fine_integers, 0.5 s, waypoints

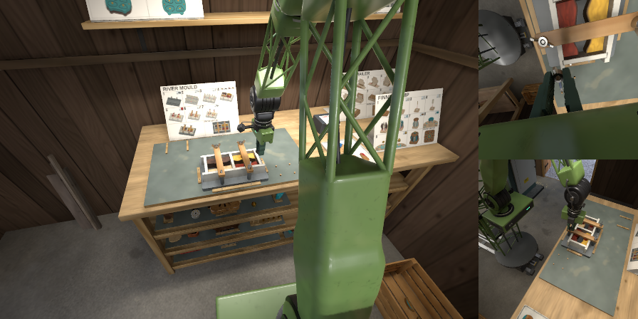R 629 0 1001, 0 0 -100, 99 13 0, 17. Base. Camera 23 182 1533, 73 -11 -67, -15 -99 0
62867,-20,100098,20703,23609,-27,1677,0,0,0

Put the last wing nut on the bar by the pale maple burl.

62861,-37,100111,20686,23609,5,0,1,4,516
